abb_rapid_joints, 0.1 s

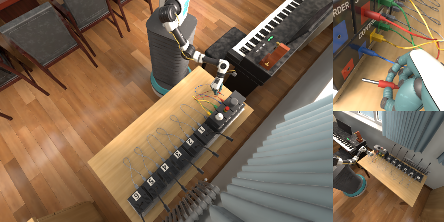R joints 31 -2 69 -45 -88 116, 567 -341 39, 41 -14 -90, -31 -95 0, 1, tips 16 34 107, 20 55 109, 6 45 63, -10 43 56, -22 42 51. Torso joints 325. Base. Camera 454 -1048 1199, -16 31 -94, 89 45 0
MoveAbsJ [31.0,-2.2,69.5,-45.3,-87.9,115.7], vmax, fine, tool0;
g_MoveTo 1.4;
Set_thumb [15.8,33.6,106.8];
Set_index [19.7,55.3,108.7];
Set_middle [6.1,44.6,62.9];
Set_ring [-9.7,42.9,55.9];
Set_little [-22.0,41.7,50.9];
Set_torso [325.1];
Set_base [0.0,0.0,0.0];

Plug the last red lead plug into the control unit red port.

MoveAbsJ [35.1,-1.0,61.6,-44.2,-85.4,118.5], vmax, fine, tool0;
g_MoveTo 0.0;
Set_thumb [15.8,36.6,103.8];
Set_index [20.4,48.0,104.6];
Set_middle [6.1,44.4,62.7];
Set_ring [-9.8,43.1,55.7];
Set_little [-21.4,41.0,51.1];
